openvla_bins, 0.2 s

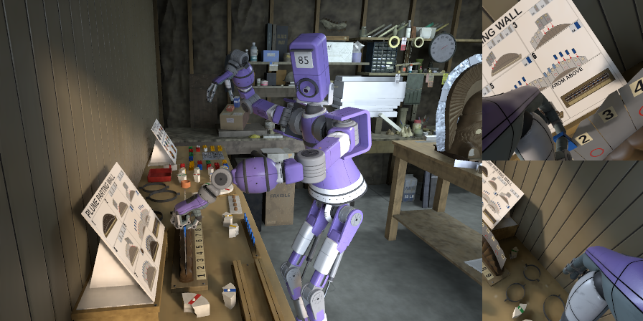R -98 -299 1711, -1 96 28, -90 11 -41, 96, tips 15 -12 123, 21 106 124, 4 106 125, -13 107 122. L -191 234 1170, -14 96 26, 96 6 27, 0, tips 17 -36 106, 19 -53 109, 6 -44 63, -10 -42 56. Base. Camera 737, 1 -96 -28

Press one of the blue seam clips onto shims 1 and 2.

128 128 128 128 128 128 255 128 128 128 128 128 128 128 128 128 128 128 128 129 132 129 128 128 128 1 128 128 128 128 128 128 128 128 128 128 128 128 128 128 128
